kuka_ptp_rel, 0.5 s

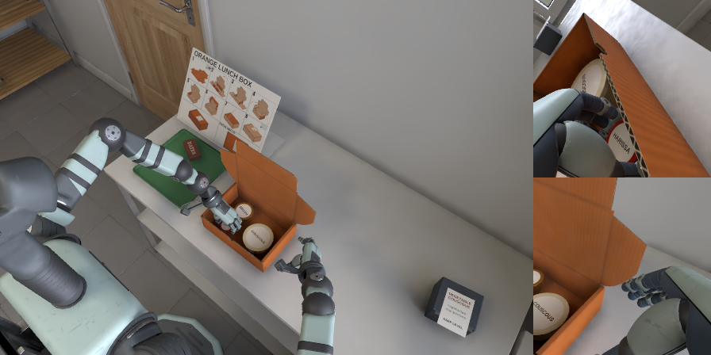R joints 129 76 48 117 33 -9 -40, 481 -234 198, -6 58 -81, 99 11 0, 81, tips 12 -10 103, 18 89 104, 4 90 105, -11 90 102. L joints 104 19 38 93 5 -14 -90, 484 34 21, 0 1 -100, -16 99 1, 37, tips 13 -14 104, 18 -64 105, 3 -63 106, -11 -57 102. Torso joints 682. Base. Camera 111 -450 1166, 44 37 -82, 64 -77 0

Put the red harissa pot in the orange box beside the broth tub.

L: GRIP(47.3)
L: SET_thumb({thumb_x 0.0, thumb_y 18.1, thumb_z 2.1})
L: SET_index({index_x 0.9, index_y -11.2, index_z 1.1})
L: SET_middle({middle_x -1.0, middle_y -12.7, middle_z 2.1})
L: SET_ring({ring_x 0.0, ring_y -7.7, ring_z 0.1})
